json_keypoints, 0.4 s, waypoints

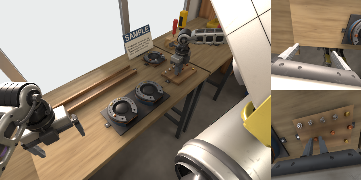R 486 -298 44, 0 0 -100, 12 -99 0, 20. L 361 343 167, 0 0 -100, -3 -100 0, 110. Base. Camera 62 246 582, 60 -35 -72, -56 -83 -6
{"right": {"points": [486.1, -297.7, 163.6, 483.8, -278.0, 43.6, 488.7, -317.7, 43.6]}, "left": {"points": [361.5, 343.3, 287.1, 358.8, 278.4, 167.1, 362.9, 408.3, 167.1]}, "base": [0.0, 0.0, 0.000]}

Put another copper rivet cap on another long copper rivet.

{"right": {"points": [485.5, -297.5, 153.7, 483.3, -277.8, 33.7, 488.2, -317.5, 33.7]}, "left": {"points": [361.4, 343.4, 287.3, 358.8, 278.4, 167.3, 362.9, 408.4, 167.3]}, "base": [-0.1, 0.0, 0.000]}
